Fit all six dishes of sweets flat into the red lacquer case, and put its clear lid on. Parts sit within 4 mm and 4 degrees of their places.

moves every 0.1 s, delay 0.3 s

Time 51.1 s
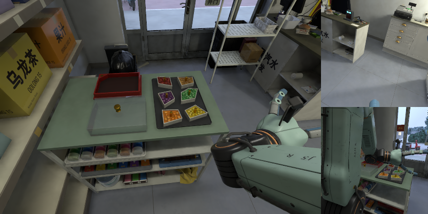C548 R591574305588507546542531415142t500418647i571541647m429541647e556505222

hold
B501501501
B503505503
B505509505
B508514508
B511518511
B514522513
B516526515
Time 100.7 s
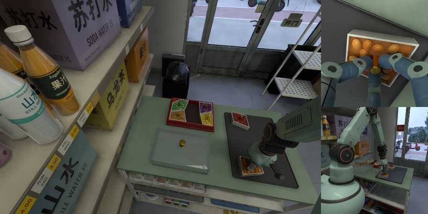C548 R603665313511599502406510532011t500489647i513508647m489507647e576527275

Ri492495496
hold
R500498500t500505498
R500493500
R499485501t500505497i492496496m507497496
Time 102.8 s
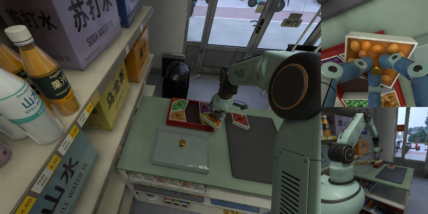C548 R568645369506599508416509446008t500490646i513507646m490506646e558538290

R478513539501482501500
R484519528501487501500i489495494m509497496
R492518516501493500500
R497513507
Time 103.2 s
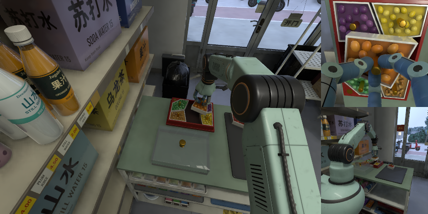C548 R553646392502600509441508420008t500490646i513507646m490506646e552558304

R499506502
hold
hold
hold
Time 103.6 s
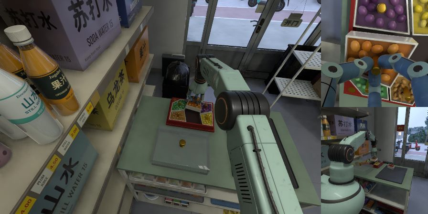C548 R548653400501600509452509413008t500490646i512507646m490506646e550574310

R500500500
R500501500499500499500
R499502500498501499500
R499502501498502499500
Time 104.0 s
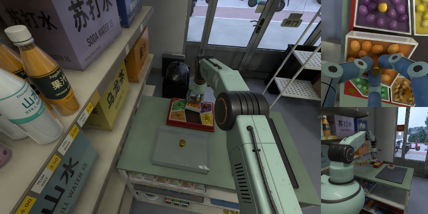C548 R548654400501600510452509413008t500490646i512507646m490506646e550573310

R499502501
R499504500499501499500
R500504500
R500505500
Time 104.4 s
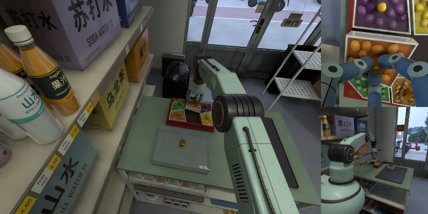C548 R548655401503600507450507413008t500490646i512507646m490506646e549578311

R500505500
R500504500
R500504500
R500504500
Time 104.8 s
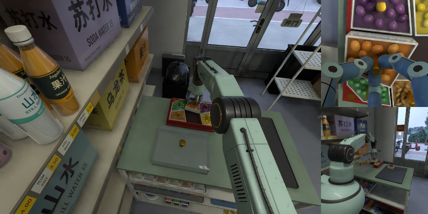C548 R548657401503600506450507414008t500490646i512507646m490506646e549580311

R500505501
R500505501
R500504501
R500504501
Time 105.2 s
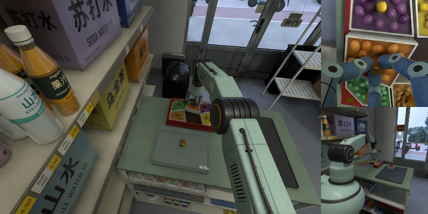C548 R548659401503600506450507414008t500490646i512507646m490506646e549582311

R500505501
R500505501
R500505501
R500505501
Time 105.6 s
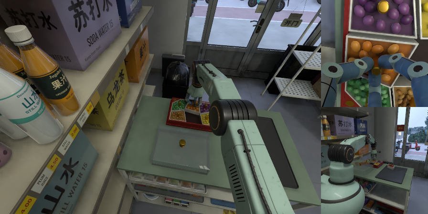C548 R548661401503600506450507414008t500490646i513507646m490506646e549584312

R500504501
hold
R500500500
hold
